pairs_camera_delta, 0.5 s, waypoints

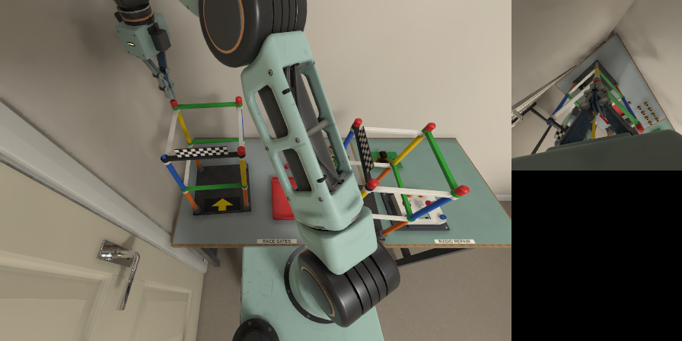R -251 -229 599, 0 54 84, 38 -78 50, 0. Base. Head 0 57. Camera 807, 0 -54 -84

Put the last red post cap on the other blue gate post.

position x=+14 y=-14 z=-7 rotation rx=-0.1 ry=+0.1 rz=-0.1 grip=+40 | base forward=+0 left=+0 turn_left=+0.0 | head pan=-0.1 tilt=-0.1
